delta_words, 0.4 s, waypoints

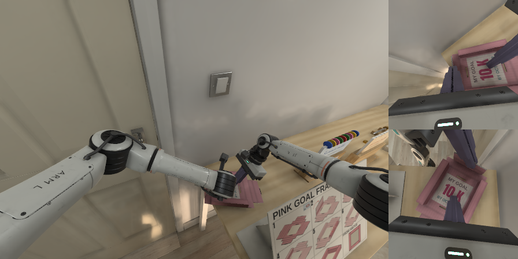R 178 591 363, -40 91 -12, -28 0 96, 0. L 58 563 366, -9 82 57, 98 17 -9, 2. Base. Camera 610, 0 60 80, 100 0 0

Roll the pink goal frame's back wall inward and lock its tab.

R down 10 tipaway 0 open 1 L right 14 up 12 near 2 tipaway 1 tipleft 10 close 2 B500500500
